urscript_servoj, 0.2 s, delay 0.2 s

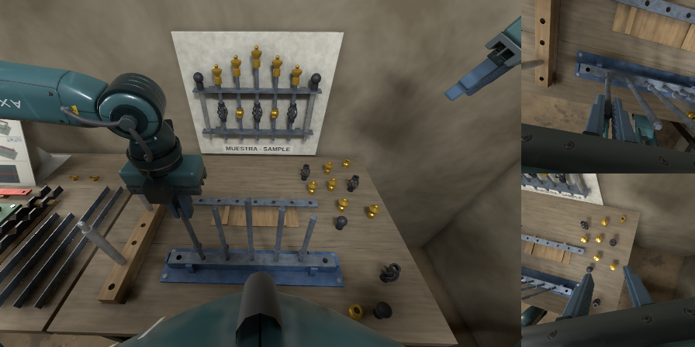R joints 130 68 -104 91 -74 88 0, 491 -377 419, 38 18 -91, 42 -91 0, 44. L joints 122 43 -115 127 -73 75 76, 344 147 247, 1 0 -100, -3 -100 0, 11. Torso joints 430. Base. Head 0 43. Camera 112 0 563, 73 0 -69, 0 -100 0
servoj([2.2697, 1.1910, -1.8153, 1.5950, -1.2944, 1.5427, -0.0028]) # right
rq_move(153) # right
servoj([2.1320, 0.7514, -1.9994, 2.2209, -1.2703, 1.3103, 1.3187]) # left
rq_move(229) # left
set_torso([0.430])
set_base([0.000, 0.000, 0.0000])
set_head([-0.0017, 0.7551])

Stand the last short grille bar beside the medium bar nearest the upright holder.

servoj([2.1134, 0.7489, -2.0113, 2.2257, -1.2969, 1.2946, 1.3278]) # left
rq_move(254) # left
